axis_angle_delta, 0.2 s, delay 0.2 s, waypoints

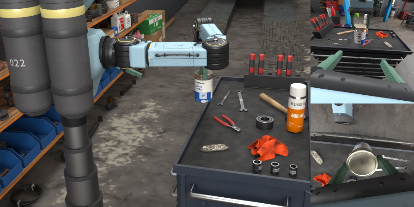R 319 -480 1111, -1 0 -100, 96 26 -1, 84. L 319 -213 1121, -6 -92 -38, -98 13 -15, 110. Camera -1416 -724 1709, 89 24 -39, 24 -97 -4

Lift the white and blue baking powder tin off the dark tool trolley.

right position: -1.1 8.1 0.5; rotation: 0.39 -0.68 0.62 0.4; gripper: 7.4
left position: -0.9 -2.4 -4.0; rotation: -0.61 0.74 0.28 11.4
